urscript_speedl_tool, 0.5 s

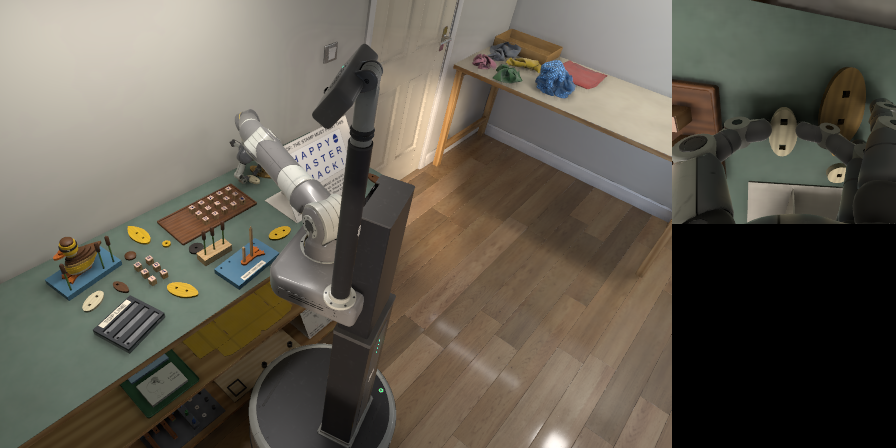R -254 1361 1777, 2 100 2, 60 -3 80, 27, tips 0 -26 158, 30 109 169, 0 24 160, -30 106 171. Base. Camera 2202, 6 67 74, 100 -8 0

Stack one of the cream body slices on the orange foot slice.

speedl(in_tool([-0.015, -0.073, -0.155, 0.00, -0.01, 0.22]), a=5)
rq_move(235)
set_thumb([0.000, 0.004, -0.002])
set_index([0.000, -0.010, 0.006])
set_middle([0.000, -0.008, -0.005])
set_ring([0.000, -0.003, 0.001])
set_base([0.000, 0.000, 0.000])
